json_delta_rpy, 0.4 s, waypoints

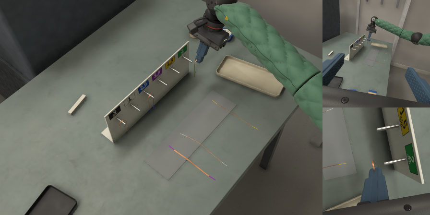R 835 -838 926, 15 31 -94, 98 -14 11, 0. L 731 30 1189, 5 -99 -14, -100 -4 -5, 110. Camera 448 -118 1811, 36 -46 -82, -84 -54 -6

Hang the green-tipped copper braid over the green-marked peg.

{"right": {"position": {"x": 21.8, "y": -3.5, "z": -1.1}, "rotation": {"roll": 0.0, "pitch": -0.3, "yaw": -0.1}}, "left": {"position": {"x": -0.4, "y": 0.0, "z": 0.2}}}
